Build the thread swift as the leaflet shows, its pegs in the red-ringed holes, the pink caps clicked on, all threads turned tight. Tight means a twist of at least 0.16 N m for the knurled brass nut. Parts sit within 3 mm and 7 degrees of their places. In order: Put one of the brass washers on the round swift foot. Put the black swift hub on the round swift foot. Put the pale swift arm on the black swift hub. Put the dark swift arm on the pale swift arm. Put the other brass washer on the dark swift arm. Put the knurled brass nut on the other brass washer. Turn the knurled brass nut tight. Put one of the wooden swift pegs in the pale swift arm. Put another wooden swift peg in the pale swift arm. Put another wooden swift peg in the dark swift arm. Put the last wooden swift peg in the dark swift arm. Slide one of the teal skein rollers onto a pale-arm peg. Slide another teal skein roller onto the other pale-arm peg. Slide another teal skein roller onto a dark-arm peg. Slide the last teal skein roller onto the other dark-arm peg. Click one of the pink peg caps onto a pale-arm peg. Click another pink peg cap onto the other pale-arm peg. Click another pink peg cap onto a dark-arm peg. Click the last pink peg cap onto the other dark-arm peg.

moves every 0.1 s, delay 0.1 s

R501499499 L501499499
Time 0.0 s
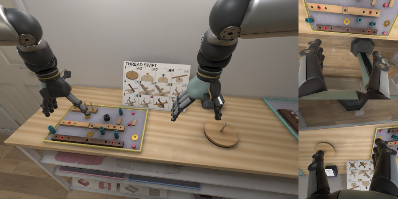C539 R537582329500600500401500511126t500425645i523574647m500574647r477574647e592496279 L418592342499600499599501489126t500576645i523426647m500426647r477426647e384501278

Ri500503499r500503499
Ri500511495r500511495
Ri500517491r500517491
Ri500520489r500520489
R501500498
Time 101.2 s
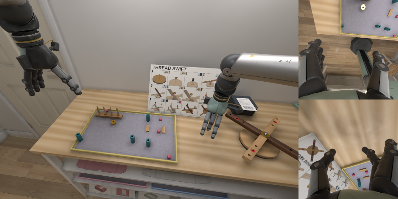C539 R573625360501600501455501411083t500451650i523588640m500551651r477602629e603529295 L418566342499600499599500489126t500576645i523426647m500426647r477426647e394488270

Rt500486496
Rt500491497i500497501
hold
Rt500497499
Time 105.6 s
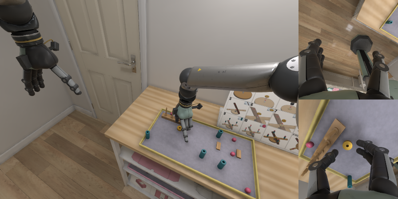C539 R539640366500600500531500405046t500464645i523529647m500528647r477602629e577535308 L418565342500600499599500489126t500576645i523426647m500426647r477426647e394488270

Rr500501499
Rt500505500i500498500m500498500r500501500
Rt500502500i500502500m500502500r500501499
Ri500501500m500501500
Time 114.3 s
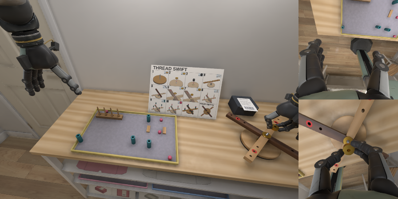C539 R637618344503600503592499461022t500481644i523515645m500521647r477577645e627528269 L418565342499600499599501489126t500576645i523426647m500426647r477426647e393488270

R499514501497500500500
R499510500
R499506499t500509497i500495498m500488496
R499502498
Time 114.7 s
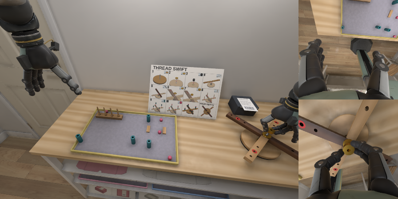C539 R637625345503600500592497461022t500481644i523515645m500521647r477577645e625530273 L418565342499600499599501489126t500576645i523426647m500426647r477426647e393488270

hold
hold
hold
hold
hold
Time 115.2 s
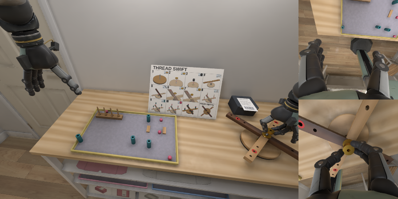C539 R637625345503600500592498461022t500481644i523514645m500520646r477577645e625531273 L418565342499600499599501489126t500576645i523426647m500426647r477426647e393488270

R500499498
hold
R500498498
hold
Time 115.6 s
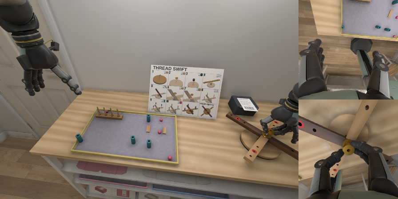C539 R637625345503600500592497461022t500481644i523514645m500520646r477577645e625531273 L418565342499600499599501489126t500576645i523426647m500426647r477426647e393488270

hold
hold
R499500499500500501500
R499502499499500501500
R500503499
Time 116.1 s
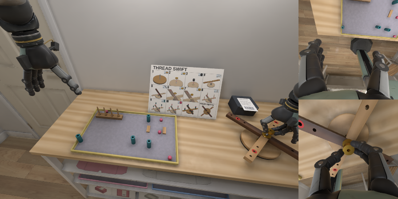C539 R637625344502600500592498461022t500481644i523514645m500520646r477577645e625531273 L418565342499600499599501489126t500576645i523426647m500426647r477426647e393488270

R500504499
R499504499e501508502
R499503499e501508502
Re499505504
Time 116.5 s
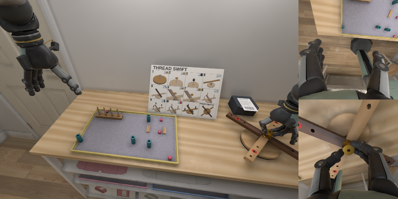C539 R637628344502600499592498461022t500481644i523514645m500520646r477577645e625533274 L418565342499600499599501489126t500576645i523426647m500426647r477426647e393488270

hold
hold
R499500499500511500500
R499500499500523500500
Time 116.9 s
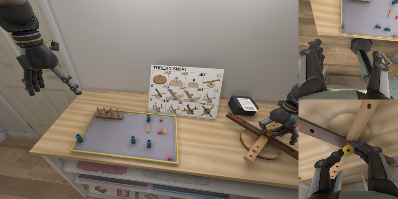C539 R637628345502600499591498459022t500481645i523514645m500520646r477577645e626534274 L418565342499600499599501489126t500576645i523426647m500426647r477426647e393488270

R498500500500536500500
R498500501500546500500
R499499501499551500500
R499500501499551500500
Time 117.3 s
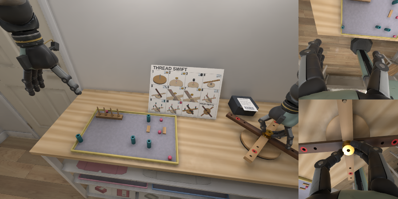C539 R637628345501600498553498415022t500480645i523514645m500520646r477577645e626536275 L418565342499600499599501489126t500576645i523426647m500426647r477426647e393488270

R500500501500551500500
R501499501500551500500e497505506
R501500501499551500500e495500506
R501500501499551500500
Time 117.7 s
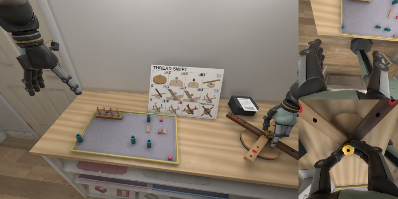C539 R637628347499600498478497403022t500480645i523514645m500520646r477577645e625540277 L418565342499600499599501489126t500576645i523426647m500426647r477426647e393488270

R502499500500551500500e498503504
R503500500500552500500
R503500499500552500500e499501502
R503499498499551500500
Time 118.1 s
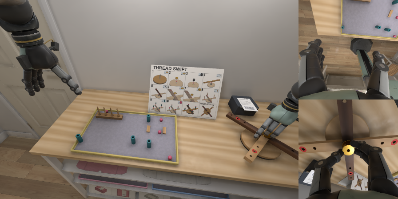C539 R638628348497600499415497447022t500480645i523514645m500520646r477577645e625540277 L418565342499600499599500489126t500576645i523426647m500426647r477426647e394488270

R503499498499551500500e500501500
R503500497500551500500e501498499
R502499497500551500500
R502499496500551500500e502503499
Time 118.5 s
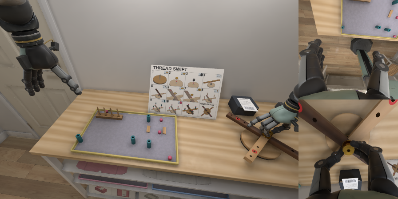C539 R639628347497600501402497521022t500481645i523514645m500520646r477577645e626540276 L418565342499600499599501489126t500576645i523426647m500426647r477426647e393488270

R502500496499551500500e501500498
R501500495499551500500e502502497
R500499495500551500500e503501496
R500500495500552500500e503502496
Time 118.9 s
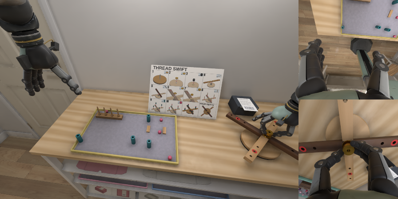C539 R640628347498600502446497584022t500481644i523514645m500520646r477577645e628541274 L418565342499600499599500489126t500576645i523426647m500426647r477426647e393488270

R499500495500551501500e501500499
R499499495499551501500e500500499
R498499495499551500500e500501500
R497500496499550500500e499499501
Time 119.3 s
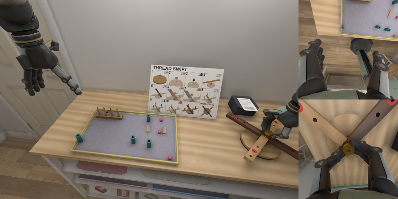C539 R640628345500600503521497598022t500481644i523514645m500520646r477577645e629541272 L418565342499600499599501489126t500576645i523426647m500426647r477426647e393488270

R497500496500551500500e499500502
R497499496500550500500
R497499497500540500500
R498500498499529500500
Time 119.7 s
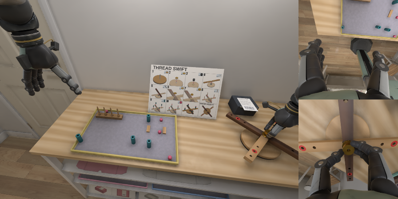C539 R639628344502600502582497557022t500481644i523514645m500520646r477577645e630541271 L418565342499600499599501489126t500576645i523426647m500426647r477426647e394488270

R498499498499515500500
R499499498500505500500
hold
hold
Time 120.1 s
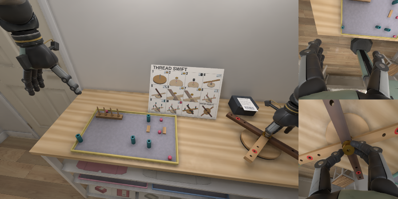C539 R639628344502600501592498540022t500481644i523514645m500520646r477577645e629542271 L418565342499600499599501489126t500576645i523426647m500426647r477426647e394488270

R500500499499499501500t500505499i500498499m500494498
R501500499499496503500t500499500i500499500m500499500
R501500499499487502500i500501500m500501500
R501501499500476500500i500501500
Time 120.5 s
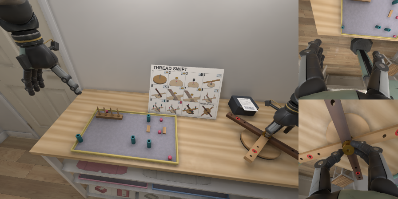C539 R639628344499600500590500544024t500479645i523515645m500521646r477577645e629542273 L418565342499600499599501489126t500576645i523426647m500426647r477426647e394488270

R502500500501463500500t500500499i500501500m500502500e496494505
R502499501501453500500t500499500i500501500
R500498502501448500500t500495500i500504500m500505500r500502499
R499499502500447500500t500492500i500509500m500505500r500512494
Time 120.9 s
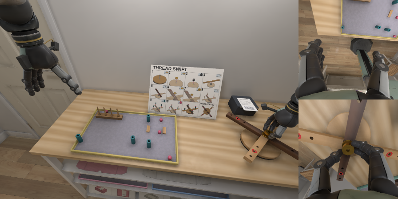C539 R640629345499600500549500587026t500478645i523517645m500522646r477577645e628540273 L418565342499600499599501489126t500576645i523426647m500426647r477426647e393488270

R500499502500448500500t500494500i500509501m500504500r500517491e492491508
R499499502501447500500
R499498502501447500500i500503501r500513491
R498499501501447500500r500510492
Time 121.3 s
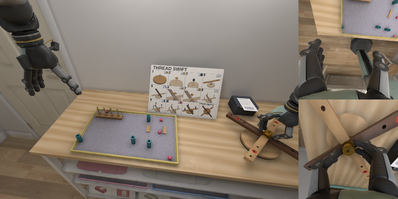C539 R640629346499600500470500596037t500472645i523526646m500527646r477593637e626537275 L418565342499600499599501489126t500576645i523426647m500426647r477426647e393488270

R498498502501448499500
R497499501501448499500r500505496e496498505
R496499501501447500500e498503504
R497499499500448500500e497502505
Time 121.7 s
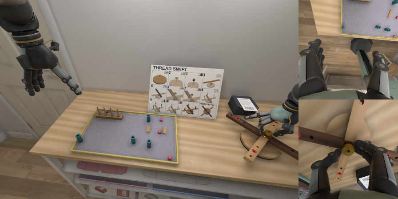C539 R639629347500600500410499544037t500472645i523526647m500527646r477602630e625535276 L418565342499600499599501489126t500576645i523426647m500426647r477426647e393488270

R497499499500448500500
R496499499501447500500e498498502
R496499498501448500500e500502501
R497499497501448500500e500503502
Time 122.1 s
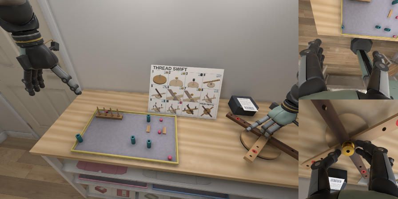C539 R638629347499600500406499467037t500472645i523526647m500527646r477603629e624535276 L418565342499600499599501489126t500576645i523426647m500426647r477426647e393488270

R497499497501447499500
R497499496501447499500e501502500
R498498496500447500500e500503501
R499499495500447500500e500502501
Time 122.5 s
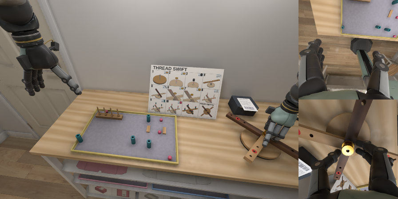C539 R637629346500600500459500409037t500472645i523526647m500527646r477602629e625535275 L418565342499600499599501489126t500576645i523426647m500426647r477426647e393488270

R499499497501448500500e500499500
R500499496501447500500
R500498496501447500500e500500500
R500499496500449500500e501506500
